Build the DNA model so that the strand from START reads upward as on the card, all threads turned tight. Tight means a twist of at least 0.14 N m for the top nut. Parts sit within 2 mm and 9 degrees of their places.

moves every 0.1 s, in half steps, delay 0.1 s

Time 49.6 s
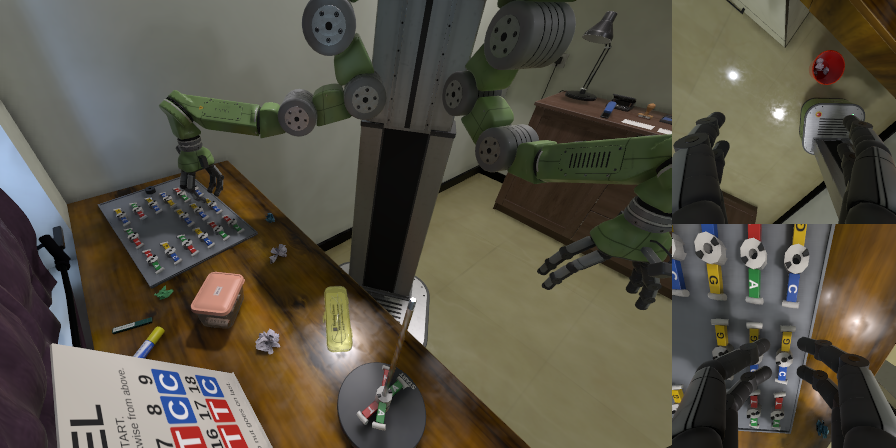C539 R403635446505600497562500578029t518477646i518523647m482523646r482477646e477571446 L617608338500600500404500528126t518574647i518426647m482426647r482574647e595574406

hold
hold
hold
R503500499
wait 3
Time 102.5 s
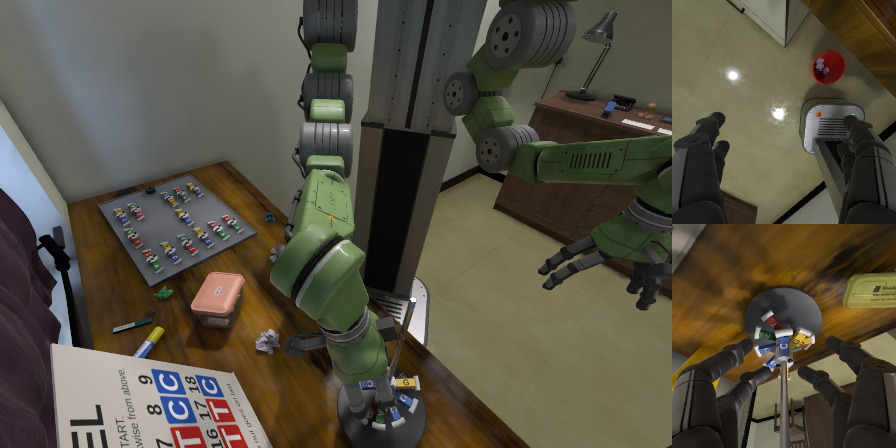C539 R515617301532595501495500600076t518460647i518552647m482524646r482477646e495564377 L617609338500600500404500528126t518574647i518426647m482426647r482574647e595574406

R445474544501508505500t500512500i500488500
R437484555501510505500t500505500i500488500
R425492567502514504500t500505500i500488500
R420498576502516504500i500488500
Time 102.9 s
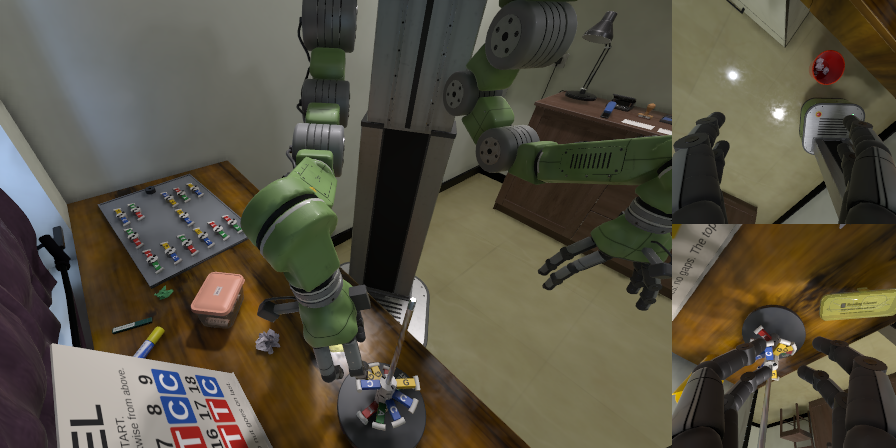C539 R504611308529596499501501600048t518474647i518538647m482523646r482477646e491568385 L617608338500600500404500528126t518574647i518426647m482426647r482574647e595574406

R415502584502516504500t500503500i500488500
R411504591504518505500t500506498i500492498m500490498r500510498
R409504597503520507500t500501500i500499500m500500501r500500501
R408502599503520507500t500502500i500497500m500499500r500502500
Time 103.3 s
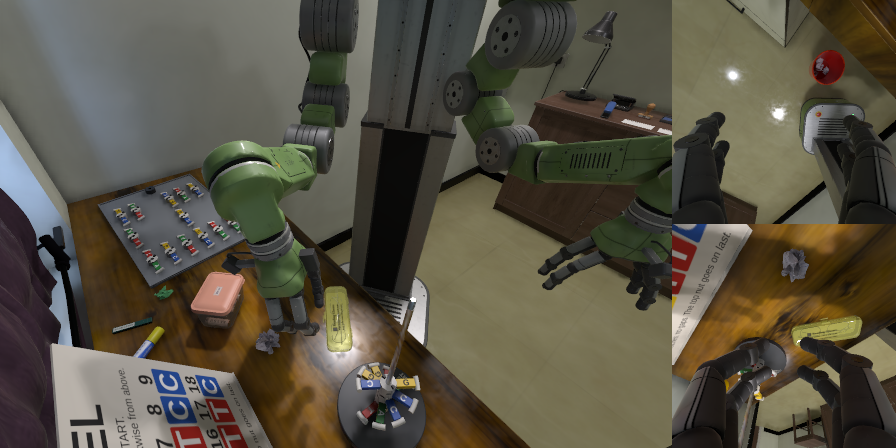C539 R486611325526597495514501599031t518478646i518525646m482522646r482479646e485574400 L617608338500600500404500528126t518574647i518426647m482426647r482574647e595574406

R409500602504520505500t500498501i500499501m500504501r500495501
R408496603504522505500r500497500
R410496607506522506500
R413496606506522506500t500499500
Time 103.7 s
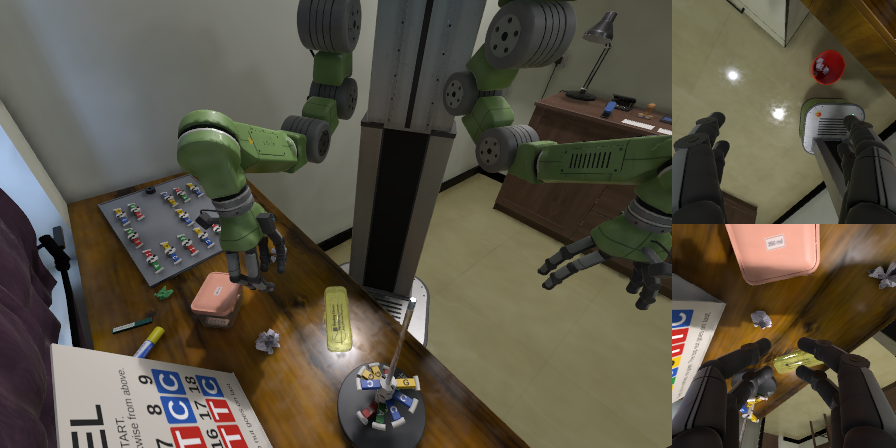C539 R466611346521597492529502596029t518478646i518523647m482522646r482478647e483575417 L617608338500600500404500528126t518574647i518426647m482426647r482574647e595574406

R415500607506522506500
R418508609505522508500
R425520609506522506500e513496552
R431530608506522506500e514502543
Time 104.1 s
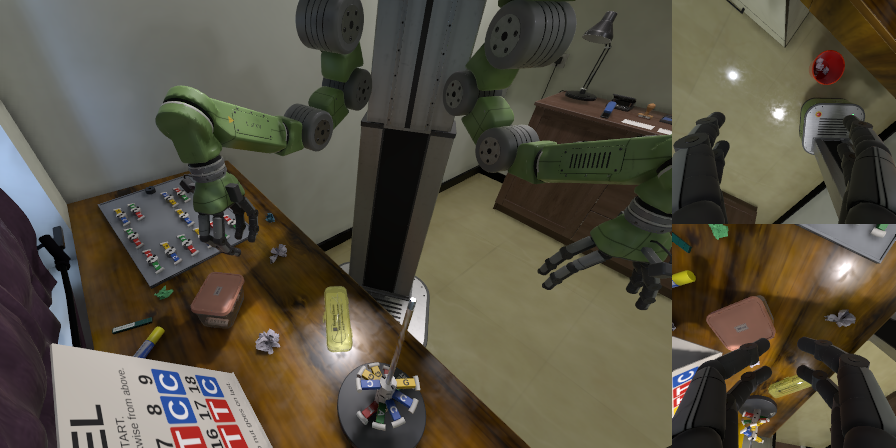C539 R448611368515598491545501589030t518477647i518523647m482522646r482477647e484574431 L617608338500600500404500528126t518574647i518426647m482426647r482574647e595574406

R437542605506520506500
R443552603504518505500
R453554602505518503500
R460552602505518503500e519532523
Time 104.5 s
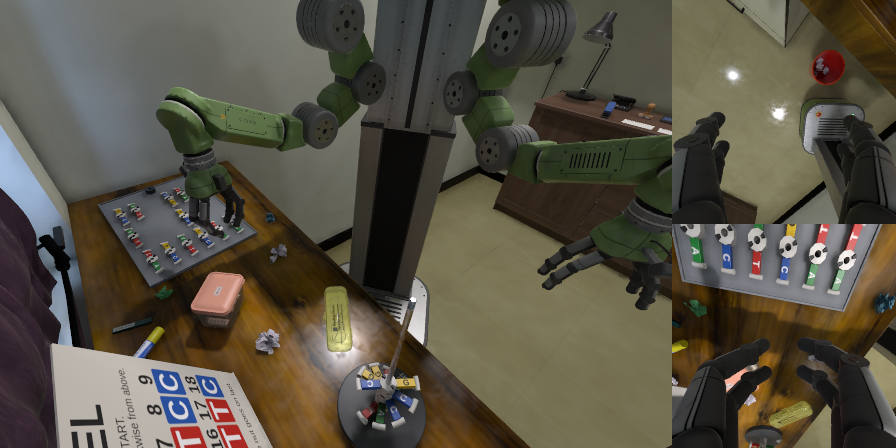C539 R434619390511599491558501582030t518477647i518523647m482522646r482477647e487577439 L617608338500600500404500528126t518574647i518426647m482426647r482574647e595574406

R466548599506516506500
R473542596506514506500
R480534588506512506500
R487528581506510506500
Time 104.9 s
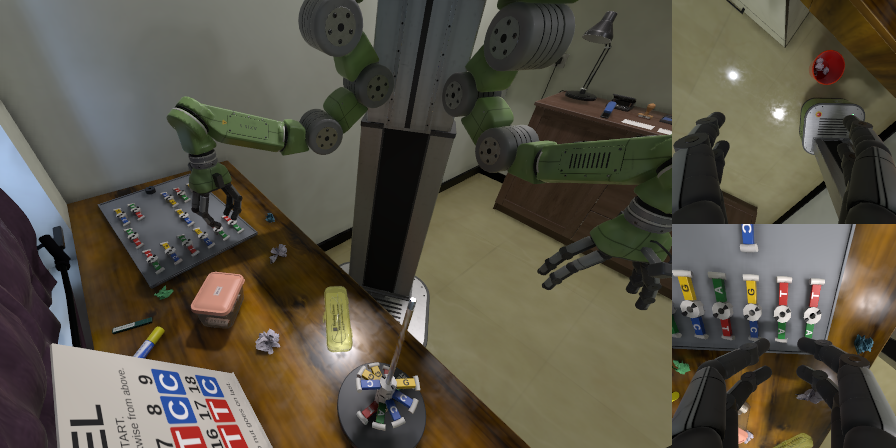C539 R426629410508599493567500574030t518477647i518523647m482522646r482477647e491582443 L617608338500600500404500528126t518574647i518426647m482426647r482574647e595574406

R491522565506508506500
R496516549505506503500
R499512529
R500510512
